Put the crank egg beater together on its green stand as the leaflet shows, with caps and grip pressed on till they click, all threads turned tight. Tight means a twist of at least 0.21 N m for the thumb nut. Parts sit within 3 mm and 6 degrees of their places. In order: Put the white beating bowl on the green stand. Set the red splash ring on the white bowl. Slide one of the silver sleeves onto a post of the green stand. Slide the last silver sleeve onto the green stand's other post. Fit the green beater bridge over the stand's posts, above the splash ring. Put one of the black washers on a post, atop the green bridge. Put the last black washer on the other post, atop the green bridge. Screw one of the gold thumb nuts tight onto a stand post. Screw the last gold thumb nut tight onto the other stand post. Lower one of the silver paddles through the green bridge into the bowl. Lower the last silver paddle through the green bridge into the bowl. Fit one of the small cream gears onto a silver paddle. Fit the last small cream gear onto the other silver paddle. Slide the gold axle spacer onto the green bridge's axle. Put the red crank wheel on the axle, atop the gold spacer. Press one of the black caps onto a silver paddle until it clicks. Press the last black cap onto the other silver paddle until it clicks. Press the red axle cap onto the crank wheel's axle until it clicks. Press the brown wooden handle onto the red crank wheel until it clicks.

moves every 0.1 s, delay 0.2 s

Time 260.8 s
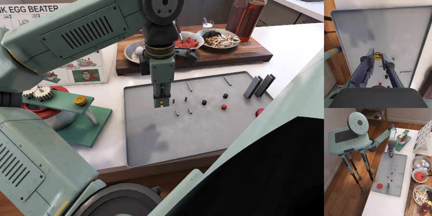C550 R493574324501600500483500599019e415542283 E460550

R438480503e487493453
R438481502e492489454
R438482502e494493461
R437485503e498491463
R436488504e499495471
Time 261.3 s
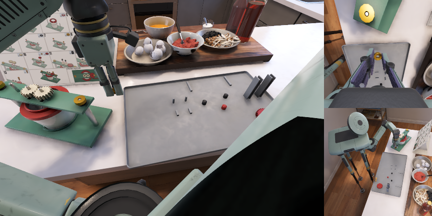C550 R460564325501600500483500599019e408539258 E460550

R435490503e501494475
R434492503e502494480
R434493503e500498487
R435495503e498504496
R435498503e499502498
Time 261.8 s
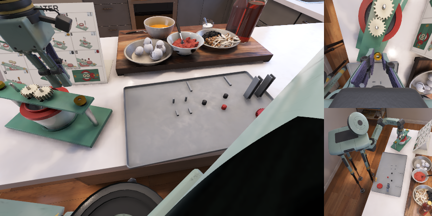C550 R427558326501600500483501599019e409536247 E460550

R437499503e501499502
R441499503e502496505
R455500503e502496506
R471500502
R486500501
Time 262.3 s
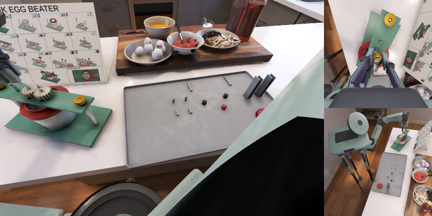C550 R395557327501600500483501599019e409536248 E460550

R495500501
hold
hold
R506504502
R512507502
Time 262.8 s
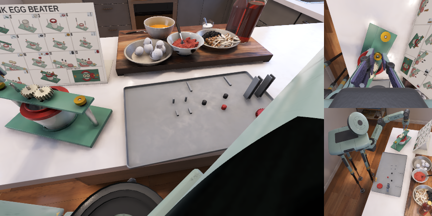C550 R389557327500600500483500599019e409536249 E460550

R510509502
R505508501
R501509500
R500509500
R500510500
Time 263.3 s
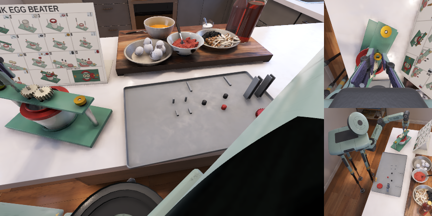C550 R393560328500600500483500599019e408538247 E460550

R500511500
R500511500
R500511500
R501512501
R501510501
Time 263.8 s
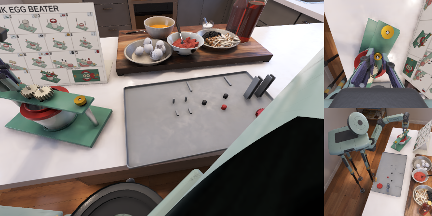C550 R393566327500600500483500599019e407541246 E460550

R501506501
hold
hold
R500501500500500500513
hold
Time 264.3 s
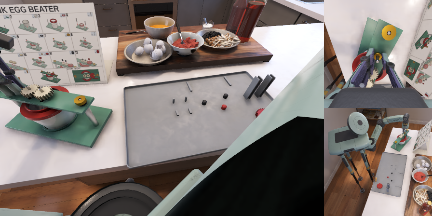C550 R393569328500600500483500599019e406542245 E460550

hold
hold
hold
hold
R500495501
